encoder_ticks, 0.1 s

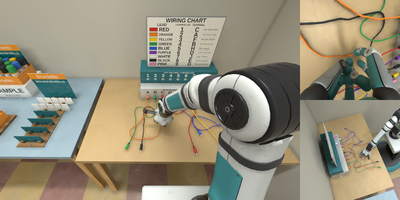R joints -16 11 131 -8 20 88, 515 121 884, 33 4 -94, 42 -90 10, 27, tips 0 24 107, 27 -9 147, 17 23 147, 5 -10 126, 23 9 79. Torso joints 608. Base. Head 0 45. Camera 23 187 1557, 71 0 -71, 0 -100 0
1864,2174,3533,1955,2270,3046,27,0,24,107,27,-9,147,17,23,147,5,-10,126,23,9,79,608,0,0,2048,2049,2560

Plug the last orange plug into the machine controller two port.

1865,2178,3528,1904,2280,3148,35,0,28,100,27,-9,148,17,23,147,11,-16,114,20,7,92,608,0,0,2048,2048,2560
